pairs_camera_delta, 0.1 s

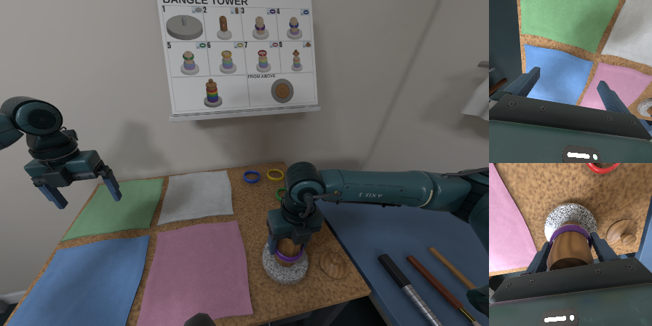R 109 206 460, 0 82 58, 98 -12 17, 74. L -376 87 446, 0 82 57, 98 -12 17, 110. Base. Head -12 35. Camera 1308, 0 -82 -57

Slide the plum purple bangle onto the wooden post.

R: position x=+0 y=+1 z=-1 rotation rx=-0.1 ry=-0.1 rz=-0.1 grip=-4 | L: position x=+0 y=+0 z=+0 | base forward=+0 left=+0 turn_left=+0.0 | head pan=+0.0 tilt=+0.1
